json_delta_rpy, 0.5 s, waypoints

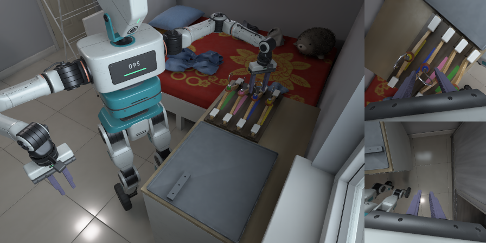R 397 -403 1028, 0 0 -100, 17 -99 0, 26. L 298 612 939, 0 0 -100, -35 -94 0, 62. Base. Camera 988 -308 1772, -60 38 -70, 55 84 -2

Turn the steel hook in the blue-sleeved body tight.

{"right": {"position": {"x": 0.2, "y": -0.2, "z": 0.7}, "rotation": {"roll": 0.0, "pitch": -0.1, "yaw": 0.0}}, "left": {"position": {"x": -0.2, "y": 0.3, "z": 0.3}, "rotation": {"roll": -0.1, "pitch": -0.2, "yaw": -17.1}, "grip": 0.03}, "base": {"forward": 0.0, "left": 0.1, "turn_left": 0.0}}
